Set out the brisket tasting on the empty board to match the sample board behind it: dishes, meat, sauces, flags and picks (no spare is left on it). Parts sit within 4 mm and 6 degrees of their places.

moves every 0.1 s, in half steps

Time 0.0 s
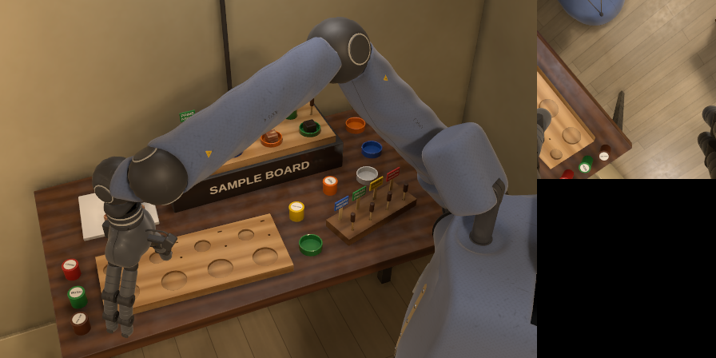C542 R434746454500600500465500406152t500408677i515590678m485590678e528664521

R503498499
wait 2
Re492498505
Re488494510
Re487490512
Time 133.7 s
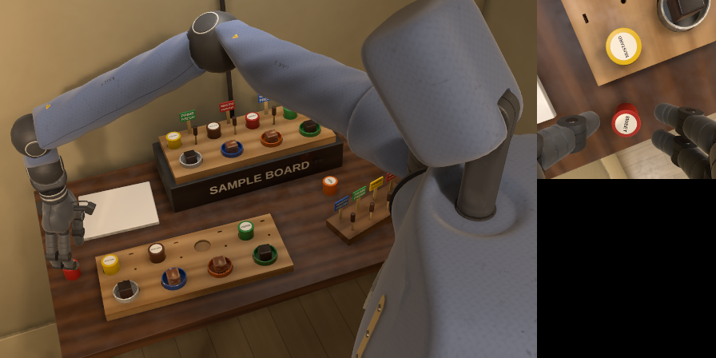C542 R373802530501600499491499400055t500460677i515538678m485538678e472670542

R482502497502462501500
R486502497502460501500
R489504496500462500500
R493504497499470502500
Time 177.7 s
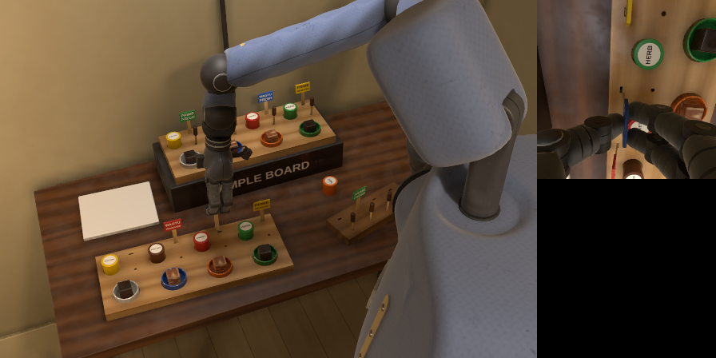C542 R459793557489599491531495405000t500487676i515510678m485510678e570672577

hold
hold
R504500501501500498500
R505502504
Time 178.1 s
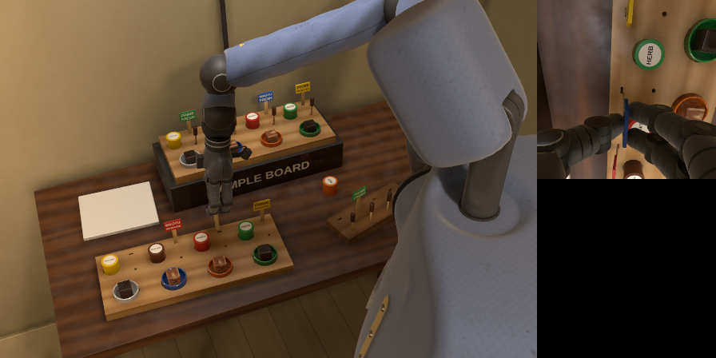C542 R459794557489599491531495405000t500487676i515510678m485510678e570672577

R505504504499502497500
R504504501
R503506499500500500500
R503508499
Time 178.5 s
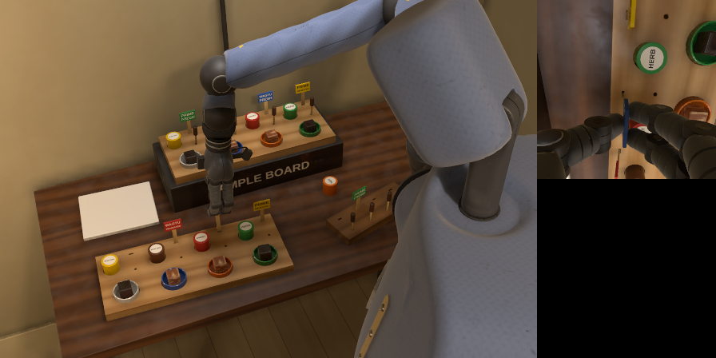C542 R459796558490599490530494405000t500487676i515510678m485510678e569673577

R503508499
R501508496
R501508496
R501508498
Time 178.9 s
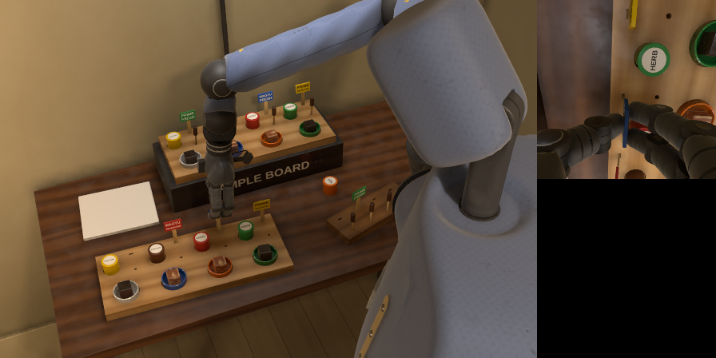C542 R459798558490599490530494405000t500487676i515510678m485510678e569673577

R501506498
R501506496
R501506496
R501504496
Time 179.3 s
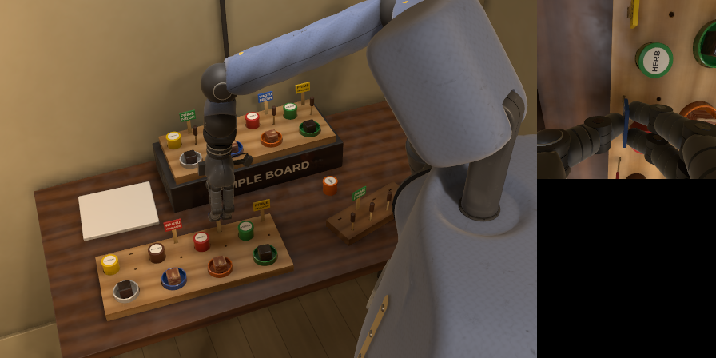C542 R459800558490599490530494405000t500487676i515510678m485510678e568674577

hold
hold
hold
hold
Rt500505498m500496498
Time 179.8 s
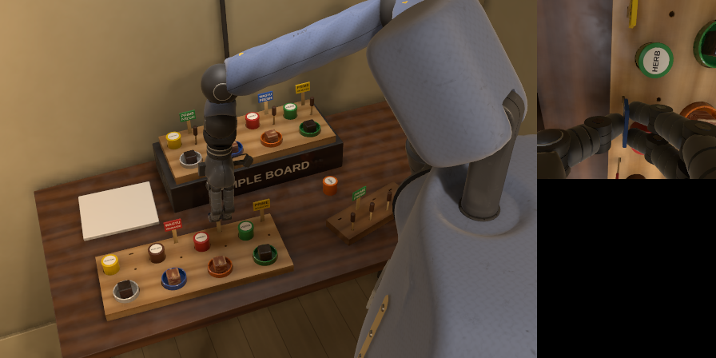C542 R459800558490599490530494405000t500487676i515510678m485510678e568674577

Rt500502499i500498499m500499499
Rt500499500i500501500m500501500
Rt500498500i500502500m500502500
Rt500497500i500503500m500503500
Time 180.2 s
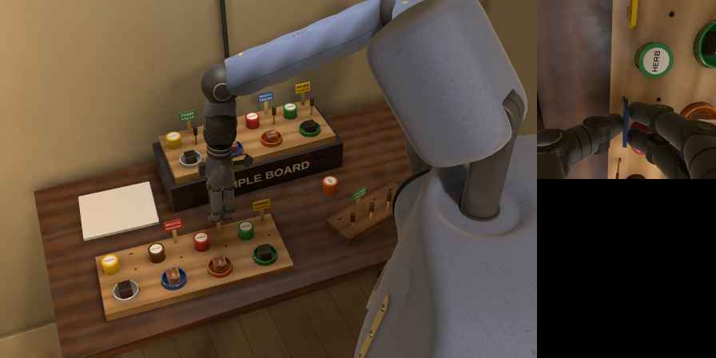C542 R459801558490599490530494405003t500486676i515511678m485511678e568674577

Rt500496500i500504500m500504500
Rt500494500i500508500m500508500
hold
hold
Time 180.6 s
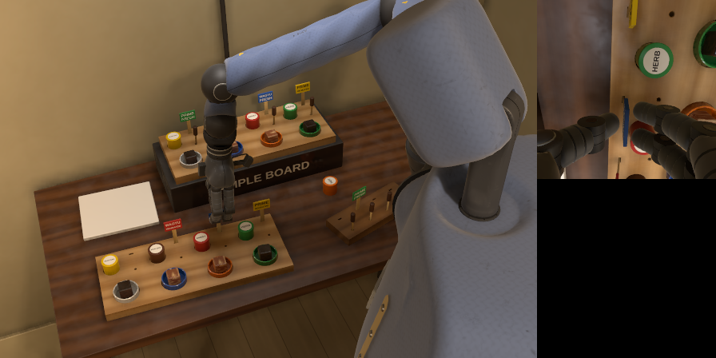C542 R459800558490599490530494405015t500480676i515517678m485518678e568674577

hold
Ri500501500
hold
hold
